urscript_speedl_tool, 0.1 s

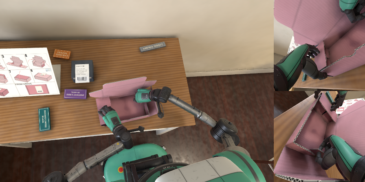R 160 1069 313, 8 96 26, -99 10 -4, 0, tips 19 38 106, 19 52 106, 6 46 61, -10 43 56, -22 42 51. L -26 1028 193, -39 91 16, 30 29 -91, 76, tips 14 0 124, 20 -93 125, 4 -90 125, -12 -86 122, -28 -88 109. Base. Camera 1105, 12 94 32, 99 -13 0

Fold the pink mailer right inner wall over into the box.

speedl(in_tool([0.000, 0.003, -0.003, 0.00, 0.00, 0.00]), a=5) # right
rq_move(255) # right
set_thumb([0.000, 0.000, 0.000]) # right
set_index([0.000, 0.000, 0.000]) # right
set_middle([0.000, 0.000, 0.000]) # right
set_ring([0.000, 0.000, 0.000]) # right
set_little([0.000, 0.000, 0.000]) # right
speedl(in_tool([0.000, 0.000, 0.000, 0.00, 0.00, 0.00]), a=5) # left
rq_move(60) # left
set_thumb([-0.001, 0.011, 0.001]) # left
set_index([0.000, 0.000, 0.000]) # left
set_middle([0.000, 0.000, 0.000]) # left
set_ring([0.000, 0.000, 0.000]) # left
set_little([0.000, 0.000, 0.000]) # left
set_base([0.000, 0.000, 0.00])
